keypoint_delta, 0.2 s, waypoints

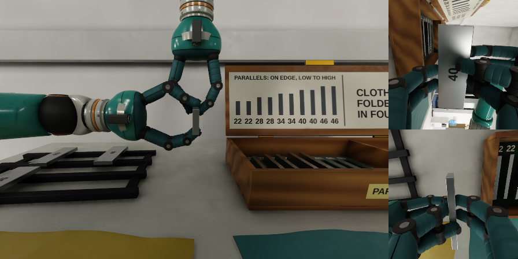R 3 22 317, -1 100 0, 100 1 0, 3, tips 0 -12 145, 12 8 147, -12 9 146. L -4 40 293, 100 2 2, 2 -100 -1, 34, tips 0 25 145, 12 -26 147, -12 -26 147. Base. Head 0 12. Camera 184, 0 21 98, 100 0 0

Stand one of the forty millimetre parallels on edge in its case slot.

R500499500504501500495501500t500531481i500476486m500477487 L500500500500495500500504500t500502500i500498500m500498500 B500500500 E501500
